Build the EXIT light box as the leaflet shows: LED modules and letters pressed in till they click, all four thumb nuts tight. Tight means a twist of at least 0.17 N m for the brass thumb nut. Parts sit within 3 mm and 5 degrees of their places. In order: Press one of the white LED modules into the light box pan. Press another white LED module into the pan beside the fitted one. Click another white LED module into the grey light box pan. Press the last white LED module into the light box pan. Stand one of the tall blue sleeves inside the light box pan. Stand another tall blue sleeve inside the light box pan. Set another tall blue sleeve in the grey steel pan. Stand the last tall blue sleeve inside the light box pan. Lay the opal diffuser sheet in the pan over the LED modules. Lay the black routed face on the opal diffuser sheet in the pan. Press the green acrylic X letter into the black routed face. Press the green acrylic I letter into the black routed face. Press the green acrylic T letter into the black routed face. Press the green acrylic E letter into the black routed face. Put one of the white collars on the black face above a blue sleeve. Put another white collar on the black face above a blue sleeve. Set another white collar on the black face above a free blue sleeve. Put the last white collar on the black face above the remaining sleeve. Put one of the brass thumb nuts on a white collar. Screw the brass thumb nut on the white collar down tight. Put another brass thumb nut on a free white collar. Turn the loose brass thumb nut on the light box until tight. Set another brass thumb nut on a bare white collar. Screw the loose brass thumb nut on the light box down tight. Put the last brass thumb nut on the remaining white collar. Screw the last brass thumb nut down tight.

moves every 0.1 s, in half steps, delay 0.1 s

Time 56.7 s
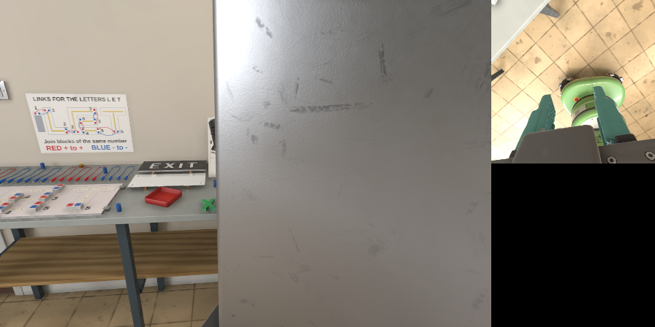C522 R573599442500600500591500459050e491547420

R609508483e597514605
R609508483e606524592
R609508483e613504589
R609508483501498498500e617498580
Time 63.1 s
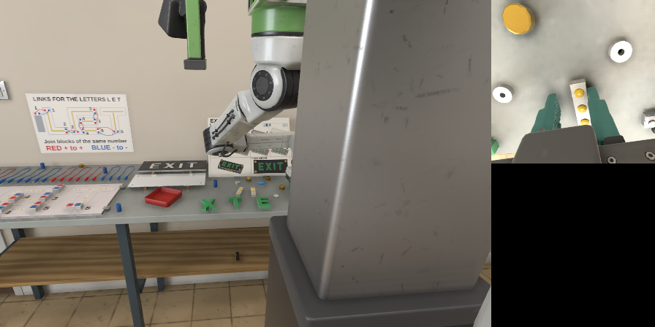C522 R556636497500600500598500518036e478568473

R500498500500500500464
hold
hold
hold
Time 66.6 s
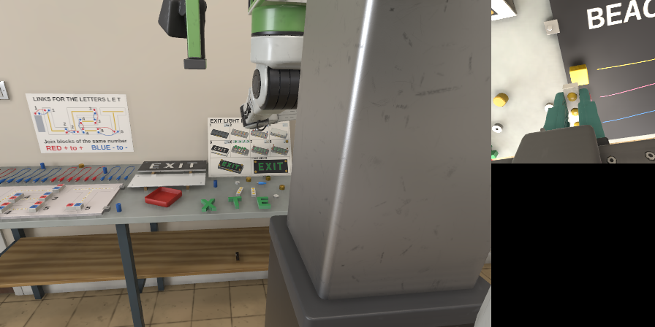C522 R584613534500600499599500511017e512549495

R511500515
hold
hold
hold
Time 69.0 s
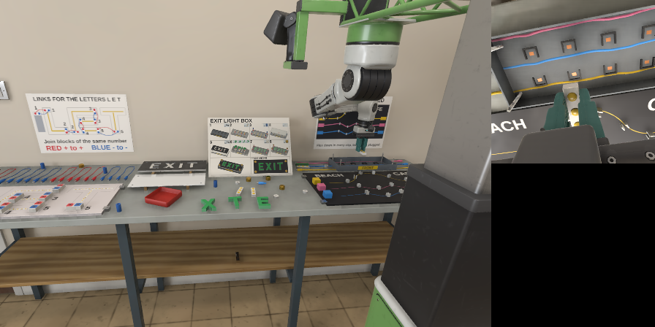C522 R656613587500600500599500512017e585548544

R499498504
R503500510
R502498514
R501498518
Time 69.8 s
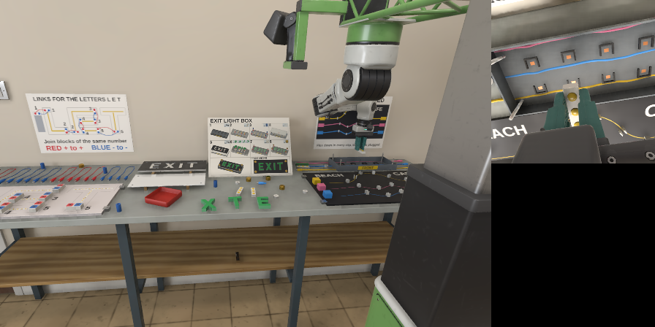C522 R656613591500600500599500512017e588547544

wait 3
R501500498
hold
hold
R500498500
hold
R500500500
R499504502
R499512504
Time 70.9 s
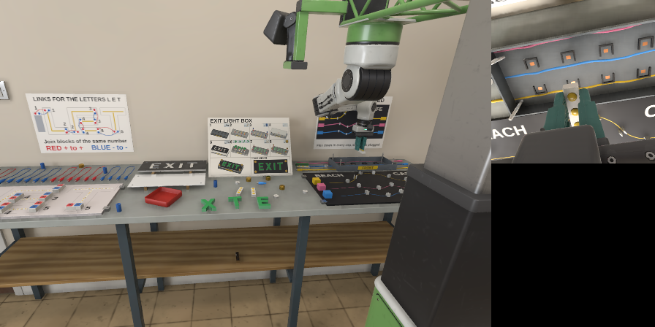C522 R656613591500600500599500512017e589547544

R499522509
R496532512500502500500
R495540514
R498544513
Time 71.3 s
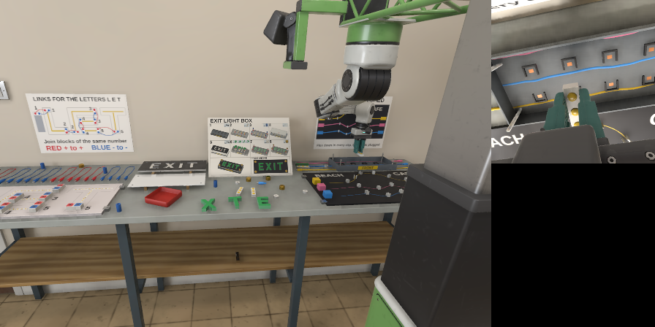C522 R656618593500600499599500511017e590548544

R499542512
R498538506
R499530502
R500518500
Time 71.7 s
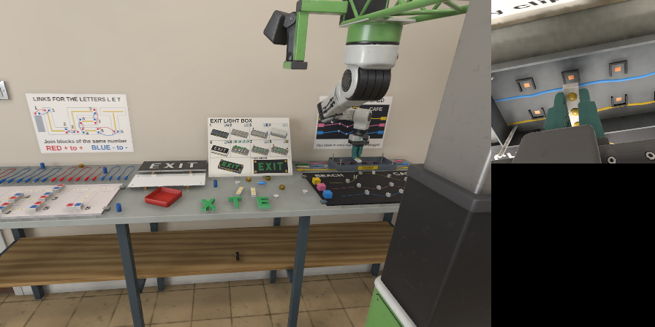C522 R655627595500600499599500511017e594552542

R500506500
hold
R500500500
hold
R500500500
R500504500
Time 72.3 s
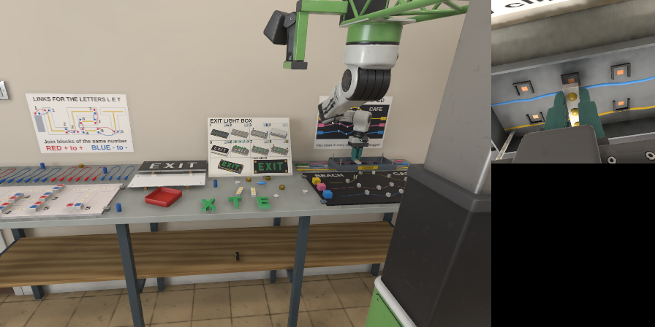C522 R655629595500600500599500511017e595553542

R500512500
R500518500
R498522499502500501500
R500520500
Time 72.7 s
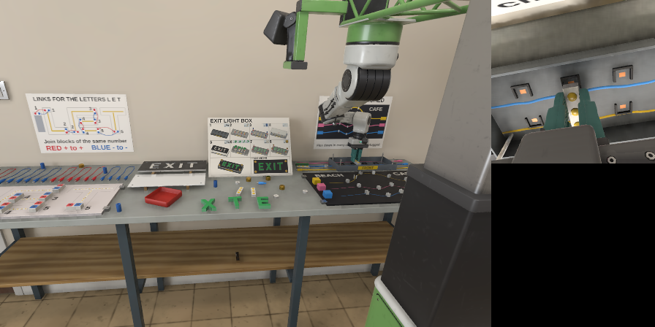C522 R655631595500600500599500511017e596554541

R500516500
R500514500
R500516500
R500520500
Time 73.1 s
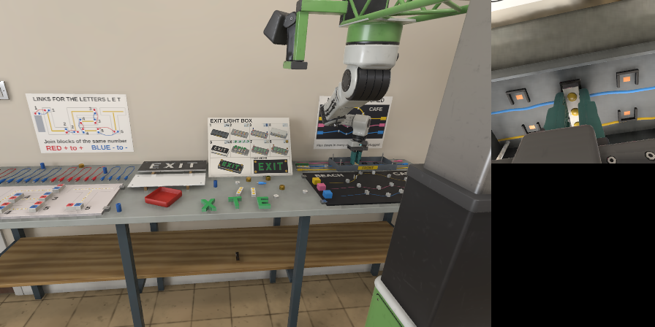C522 R655634595500600500599500511017e597555541

R500522500
R500522500
R500520500
R500512500
R498504499e492498501
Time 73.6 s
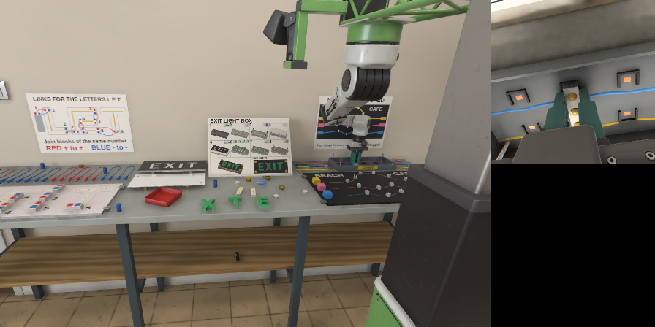C522 R655635595499600499599501511017e598555540

hold
R500502500
hold
hold
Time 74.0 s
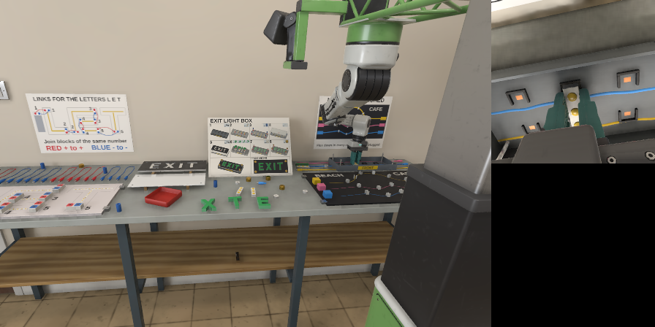C522 R655635595499600500599501511017e597554541

R500500500500500500500
hold
hold
hold
R500500500500500500513
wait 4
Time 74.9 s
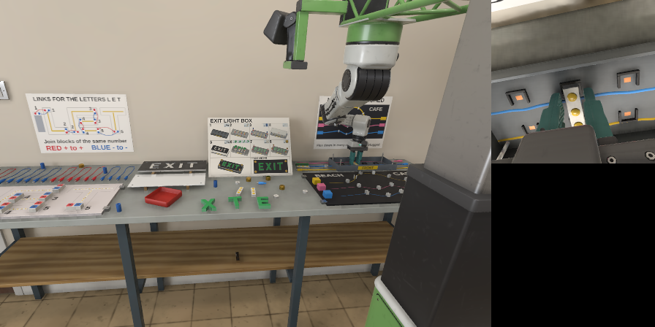C522 R655635595499600500599501511027e598554541

hold
R500496500
R500486500
R500470500501500498500
R500450500
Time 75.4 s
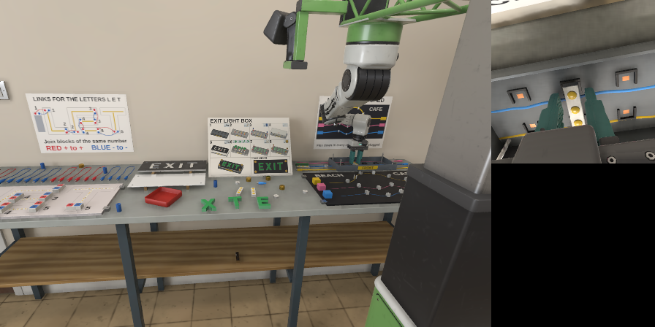C522 R655633596500600500599500511030e597554541

R497434498
R492426494
R479432485500500500520
R460452471e433488503
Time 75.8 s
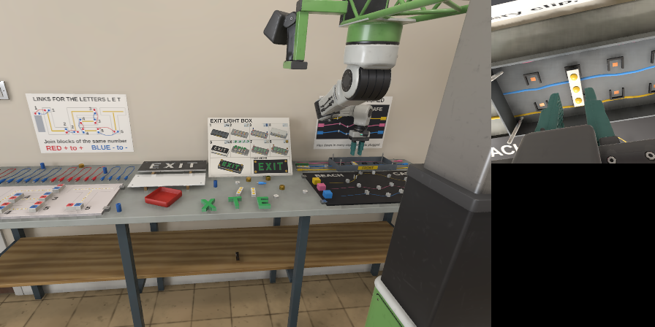C522 R654619595500600501599500511030e591550543

R439472458
R423488446499502502500
R413498439
R410500437e395518464
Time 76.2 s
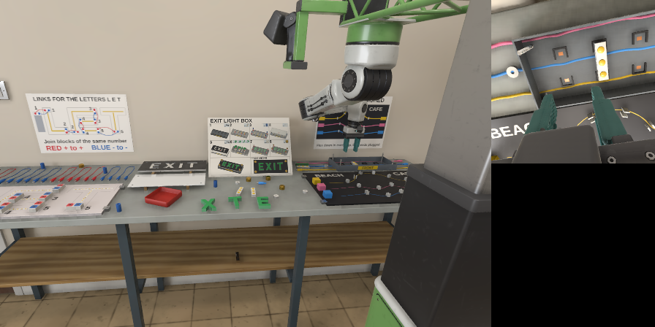C522 R643614587500600501599500510046e573550541

R410502437498502499500e399514459
R410502437
R410502437497502500500
R410500437
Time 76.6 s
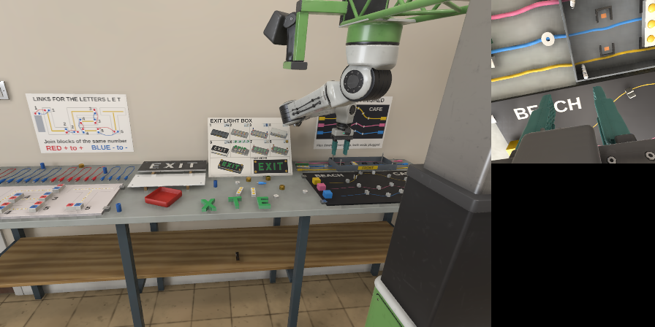C522 R621614572500600501600499509050e551554532

R410500437e414504435
R410502437e416500432
R410502437497502500500e421500425
R411502435e423498419
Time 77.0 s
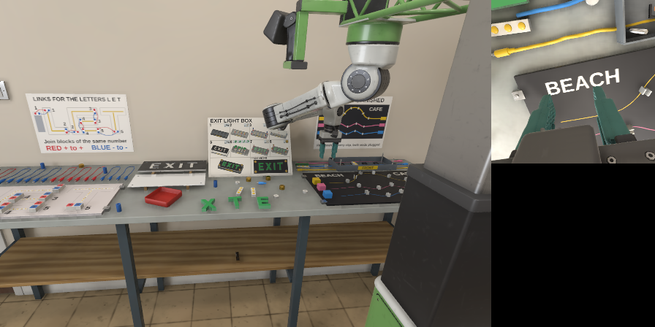C522 R602614559500600501600500508050e533555518

R410500437499502502500
R410500437
R409500439500502500500
R409500439
